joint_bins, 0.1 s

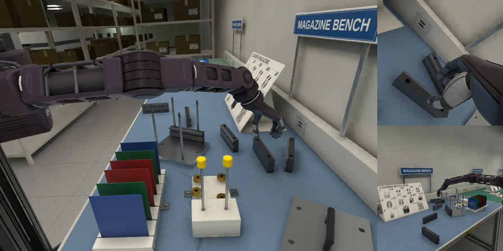R joints 97 34 -121 45 -92 46 -136, 691 -346 95, 0 -1 -100, 91 -41 0, 35, tips 12 15 105, 18 63 105, 3 63 105, -11 64 102, -23 66 92. Torso joints 617. Base. Camera 209 -750 415, 42 80 -43, 87 -49 -6

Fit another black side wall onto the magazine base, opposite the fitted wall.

128 128 128 128 128 128 128 111 128 128 128 128 128 128 128 128 128 128 128 128 128 128 128 128 128 128 128
